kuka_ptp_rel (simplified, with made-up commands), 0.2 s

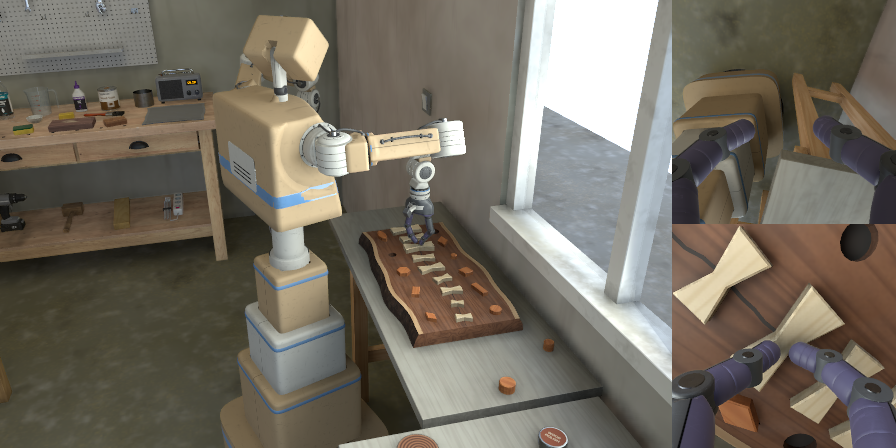R joints 94 23 -115 104 -67 -2 58, 357 -195 75, 0 0 -100, -37 93 0, 5, tips 0 -11 146, 0 11 147. L joints 119 66 -122 123 -79 6 -38, 302 401 166, 0 0 -100, 100 -4 0, 40, tips 0 29 146, 0 -28 146. Torso joints 600. Base. Camera -691 -1562 996, 43 78 -45, 87 -50 -4

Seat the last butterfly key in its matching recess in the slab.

R: PTP_REL {A1 2.50, A2 -1.06, A3 -3.68, A4 0.51, A5 3.30, A6 1.37, A7 -21.29}
R: GRIP(0.1)
R: SET_thumb({thumb_x 0.0, thumb_y 3.1, thumb_z 0.0})
R: SET_index({index_x 0.0, index_y -2.9, index_z 0.1})
L: PTP_REL {A1 0.20, A2 0.02, A3 0.07, A4 0.04, A5 -0.17, A6 0.19, A7 0.01}
L: GRIP(39.9)
SET_torso({t1 -1.2})
